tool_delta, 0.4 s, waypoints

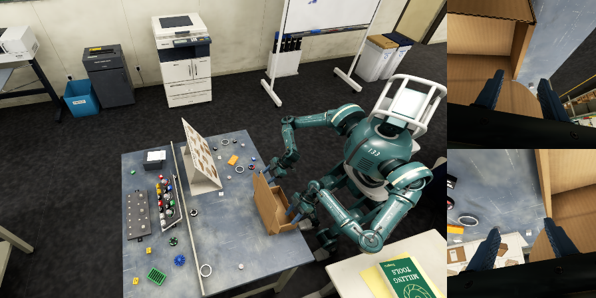R 256 1121 823, -56 83 -7, 19 4 -98, 64. L 346 1119 571, -48 81 -35, 28 -24 -93, 50. Base. Camera 2009, 1 73 68, 100 -1 0

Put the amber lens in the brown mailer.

R450349556523505544544 B500500500
